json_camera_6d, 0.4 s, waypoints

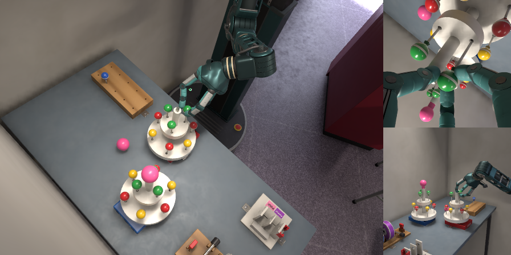R -10 -55 820, -61 70 37, 75 67 -2, 21, tips 0 -18 152, 17 10 153, -16 9 152. Camera 913, 15 -46 -87
{"arm": {"position": [-0.010, -0.055, 0.820], "rotation": [0.258, -0.260, 0.931, 0.746, 0.666, -0.021], "gripper": 0.021, "thumb": [0.000, -0.018, 0.152], "index": [0.017, 0.010, 0.153], "middle": [-0.016, 0.009, 0.152]}}

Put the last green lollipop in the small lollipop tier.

{"arm": {"position": [-0.011, -0.053, 0.823], "rotation": [0.258, -0.259, 0.931, 0.746, 0.666, -0.021], "gripper": 0.006, "thumb": [0.000, -0.011, 0.148], "index": [0.004, 0.002, 0.146], "middle": [-0.004, 0.002, 0.146]}}
